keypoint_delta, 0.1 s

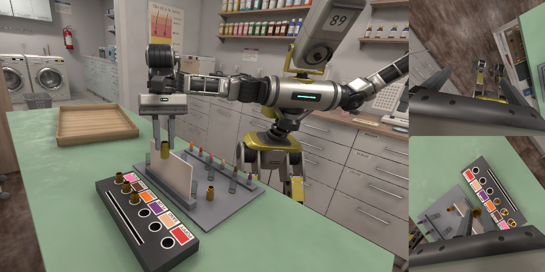R -77 215 459, 12 94 -32, -94 1 -33, 21. L 644 93 588, 0 100 0, -100 0 -6, 110. Base. Camera 398, 3 37 93, 100 -9 0

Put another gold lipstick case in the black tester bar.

R479520459478501491517500505 B500500500
